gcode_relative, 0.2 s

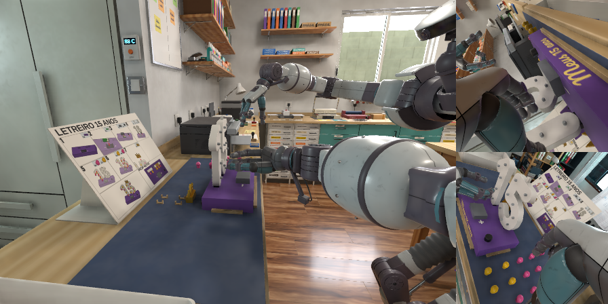R 697 -296 217, 1 0 -100, 76 64 1, 71, tips 21 -3 154, 27 122 155, 8 56 109. L 743 66 137, 99 -2 -11, 2 100 1, 53, tips 21 -21 154, 33 -94 155, 9 -95 155. Base. Camera 683 716 354, 12 -96 -27, -99 -13 0

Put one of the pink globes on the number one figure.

T1 G91 G1 X0.0 Y0.0 Z0.0 A0.0 B0.0 C0.0 S84.5
T1 M100 (thumb) 0.0 -1.2 0.4
T1 M100 (index) -2.5 4.8 -0.8
T1 M100 (middle) -0.1 0.0 3.5
T2 G91 G1 X0.0 Y0.0 Z0.0 A0.0 B0.0 C0.0 S52.9
